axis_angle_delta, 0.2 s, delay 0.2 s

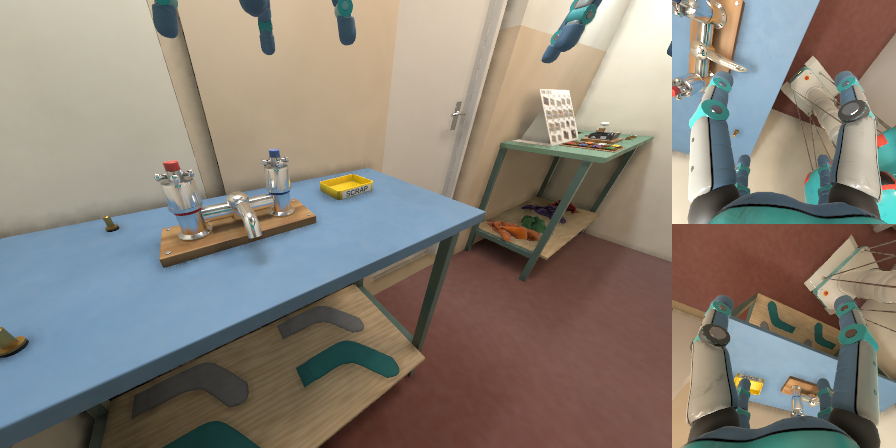R 381 -352 307, 0 0 -100, 0 100 0, 126, tips 0 -73 123, 72 0 123, 0 72 123, -72 0 123. L 420 -8 311, 0 0 -100, 0 -100 0, 126, tips 0 73 123, 73 0 123, 0 -73 123, -73 0 123. Base. Camera 166 -19 260, 85 -17 -50, -20 -98 0

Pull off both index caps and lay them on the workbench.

right position: -0.1 0.1 0.0; rotation: -0.33 -0.87 0.38 0.1
left position: 0.0 0.1 0.0; rotation: -0.38 -0.92 0.06 0.1
base: 4.8 0.0 0.3
